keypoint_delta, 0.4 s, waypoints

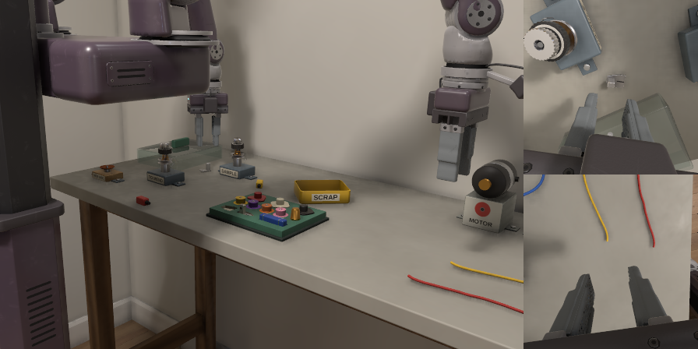R 294 197 759, 0 100 0, -65 0 -76, 40. L -133 278 1307, -1 100 -1, -96 -1 -30, 31. Base. Camera 356, 1 27 96, 100 -2 0

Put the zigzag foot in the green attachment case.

R500500500 L501557494502500500501500503 B500500500
